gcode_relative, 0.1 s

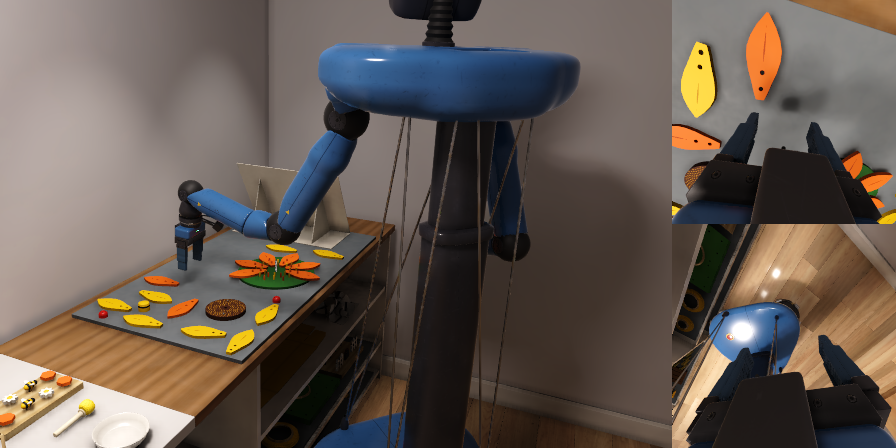R 240 -215 768, 0 0 -100, 0 -100 0, 94. L 467 548 831, 8 4 -100, 72 -69 3, 70. Base. Camera -1228 828 1527, 86 -39 -32, -40 -91 4

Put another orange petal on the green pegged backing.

T2 G91 G1 X6.4 Y20.1 Z-5.0 A-0.5 B0.9 C0.2 S70.1
